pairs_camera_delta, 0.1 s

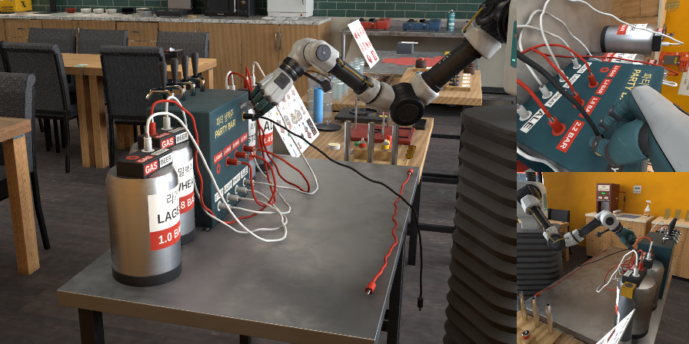R -6 -156 1801, -63 60 49, -27 42 -87, 0, tips 18 37 125, 17 55 126, 6 45 64, -10 42 57, -22 41 52. Base. Camera 630, 0 -95 -30

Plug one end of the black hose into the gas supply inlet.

position x=-1 y=+0 z=+0 rotation rx=+0.2 ry=+0.1 rz=+0.3 grip=+7 thumb thumb_x=-3 thumb_y=-8 thumb_z=-1 index index_x=-2 index_y=+9 index_z=-1 middle middle_x=+0 middle_y=-1 middle_z=+9 ring ring_x=+0 ring_y=-1 ring_z=+5 little little_x=+1 little_y=-2 little_z=+7
